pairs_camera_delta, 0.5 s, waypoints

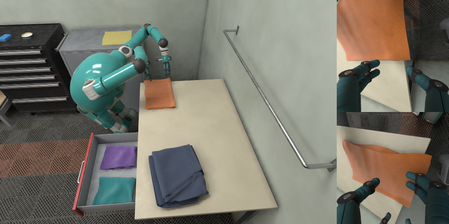R -148 -267 1502, 31 86 40, -22 -34 91, 56, tips 0 -37 145, 12 36 146, -12 36 146. L 1 -312 1530, 17 91 39, 19 -42 89, 56, tips 0 37 145, 12 -36 146, -12 -36 147. Base. Camera 1802, 0 -67 -74

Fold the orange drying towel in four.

R: position x=-15 y=-22 z=+49 rotation rx=-0.3 ry=+6.1 rz=+8.3 grip=+1 thumb thumb_x=+0 thumb_y=+0 thumb_z=+0 index index_x=+0 index_y=+0 index_z=+0 middle middle_x=+0 middle_y=+0 middle_z=+0 | L: position x=-14 y=+10 z=+25 rotation rx=-4.9 ry=-13.9 rz=-4.1 grip=+1 thumb thumb_x=+0 thumb_y=+0 thumb_z=+0 index index_x=+0 index_y=+0 index_z=+0 middle middle_x=+0 middle_y=-1 middle_z=+0 | base forward=+0 left=+0 turn_left=+0.0
